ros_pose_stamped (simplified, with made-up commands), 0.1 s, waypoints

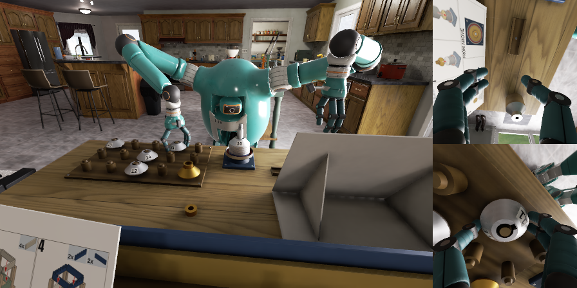R 371 -171 23, -2 2 -100, -84 54 2, 77, tips 0 -48 146, 12 46 147, -12 45 147. L 415 398 204, 0 -1 -100, -95 -30 0, 57, tips 0 37 146, 12 -37 147, -12 -37 147. Base. Camera 1119 260 423, -86 -28 -42, -31 95 0
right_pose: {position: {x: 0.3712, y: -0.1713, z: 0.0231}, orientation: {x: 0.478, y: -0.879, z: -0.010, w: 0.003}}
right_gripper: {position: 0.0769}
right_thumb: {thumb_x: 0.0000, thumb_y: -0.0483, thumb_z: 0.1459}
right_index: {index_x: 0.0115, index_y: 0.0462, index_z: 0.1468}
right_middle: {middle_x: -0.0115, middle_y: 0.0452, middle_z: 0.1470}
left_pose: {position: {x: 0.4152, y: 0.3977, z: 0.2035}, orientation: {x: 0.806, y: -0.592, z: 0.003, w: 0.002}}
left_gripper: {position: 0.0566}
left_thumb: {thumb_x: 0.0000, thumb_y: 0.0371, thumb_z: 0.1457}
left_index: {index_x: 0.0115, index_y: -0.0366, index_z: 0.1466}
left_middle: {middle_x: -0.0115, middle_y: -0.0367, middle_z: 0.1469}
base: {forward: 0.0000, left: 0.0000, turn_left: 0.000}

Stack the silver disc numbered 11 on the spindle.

right_pose: {position: {x: 0.3715, y: -0.1691, z: 0.0491}, orientation: {x: 0.476, y: -0.879, z: -0.010, w: 0.002}}
right_gripper: {position: 0.0623}
right_thumb: {thumb_x: 0.0000, thumb_y: -0.0397, thumb_z: 0.1449}
right_index: {index_x: 0.0115, index_y: 0.0392, index_z: 0.1468}
right_middle: {middle_x: -0.0115, middle_y: 0.0352, middle_z: 0.1460}
left_pose: {position: {x: 0.4155, y: 0.3977, z: 0.2030}, orientation: {x: 0.806, y: -0.592, z: 0.008, w: -0.004}}
left_gripper: {position: 0.0565}
left_thumb: {thumb_x: 0.0000, thumb_y: 0.0377, thumb_z: 0.1456}
left_index: {index_x: 0.0115, index_y: -0.0369, index_z: 0.1465}
left_middle: {middle_x: -0.0115, middle_y: -0.0368, middle_z: 0.1469}
base: {forward: -0.0005, left: 0.0001, turn_left: 0.000}
